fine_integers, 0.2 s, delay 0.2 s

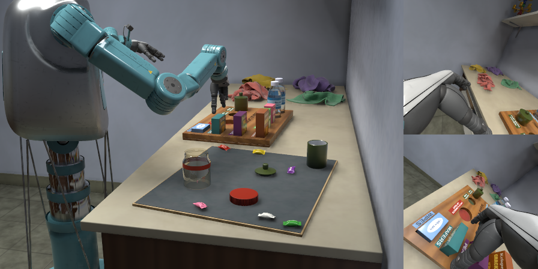R 541 -46 120, -2 2 -100, 63 77 0, 64, tips 15 -8 124, 16 98 126, 6 44 75. L 429 430 247, 71 -41 -57, -50 -86 0, 96, tips 15 12 123, 21 -106 124, 4 -106 125. Base. Camera 4 -1550 484, 29 92 -28, 95 -30 -2
54134,-4650,11971,-10516,-29380,-132,6389,1548,-784,12393,1564,9833,12605,607,4377,7482,42928,43041,24655,25005,-6763,13071,9600,1518,1199,12310,2120,-10567,12423,408,-10621,12529,0,0,0

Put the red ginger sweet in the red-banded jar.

52896,-13195,12711,-12632,-28635,-28,3576,1516,1349,11012,1518,8076,11175,610,4376,7470,42908,43035,24664,25010,-6761,13069,9600,1518,1199,12310,2120,-10567,12424,408,-10621,12529,0,3,-1
